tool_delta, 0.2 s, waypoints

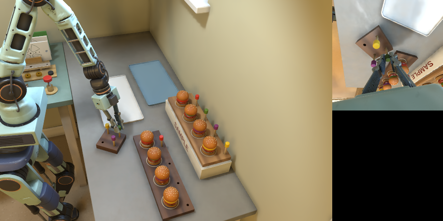R -166 956 899, 29 94 -19, 56 -1 83, 16. Base. Camera 1044, 3 69 73, 100 -4 0

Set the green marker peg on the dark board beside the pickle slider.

R489500472500500500494 B500500500
